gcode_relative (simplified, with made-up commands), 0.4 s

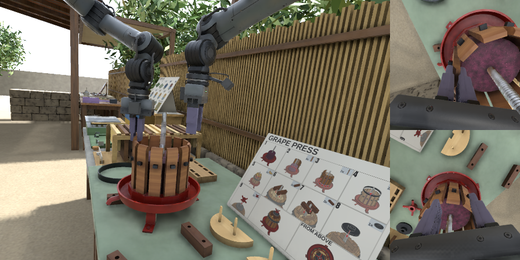R 262 -251 287, 0 0 -100, -99 -15 0, 53. L 256 -59 231, -1 0 -100, 34 -94 -1, 11. Base. Camera -334 -479 396, 92 35 -18, 37 -93 9

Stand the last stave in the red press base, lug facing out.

T2 G91 G1 X0.1 Y0.2 Z-10.3 A0.0 B0.0 C0.0 S0.0
